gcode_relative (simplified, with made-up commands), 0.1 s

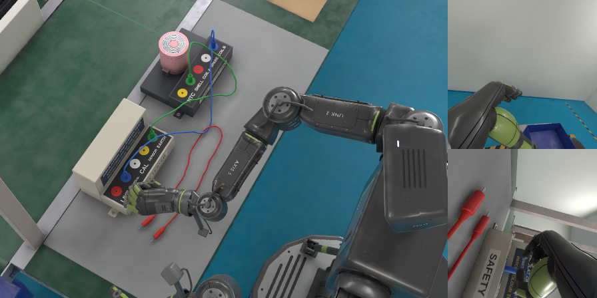R 617 81 86, 81 -43 -39, 51 85 14, 10, tips 17 29 107, 17 65 108, 6 44 74, -10 40 66, -22 39 60. L 453 445 464, 86 5 -51, 1 -100 -8, 96, tips 15 12 123, 21 -106 124, 4 -106 125, -13 -107 122, -28 -104 102. Base. Camera 216 529 1546, 15 -40 -90, -90 -42 3

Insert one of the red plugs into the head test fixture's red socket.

T1 G91 G1 X-5.7 Y2.4 Z1.6 A3.2 B1.5 C-1.6 S10.0
